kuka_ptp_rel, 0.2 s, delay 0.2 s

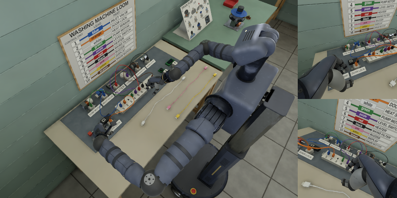R joints 65 20 -89 109 25 -75 100, 487 70 167, 2 31 -95, 100 1 3, 16, tips 15 25 124, 15 68 125, 7 43 74, -10 40 66, -21 39 60. L joints 10 78 -26 88 116 -40 -9, 496 432 161, -3 -51 -86, -100 3 2, 16, tips 15 -25 124, 15 -68 126, 7 -43 74, -10 -40 66, -22 -40 59. Torso joints 784. Base. Camera 11 712 1194, 35 -46 -81, -77 -63 3

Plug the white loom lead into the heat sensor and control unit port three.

R: PTP_REL {A1 0.57, A2 7.53, A3 -1.10, A4 5.15, A5 -0.17, A6 0.81, A7 -1.40}
R: GRIP(15.9)
L: PTP_REL {A1 1.27, A2 0.86, A3 -2.56, A4 7.41, A5 -11.48, A6 2.51, A7 10.57}
L: GRIP(15.3)
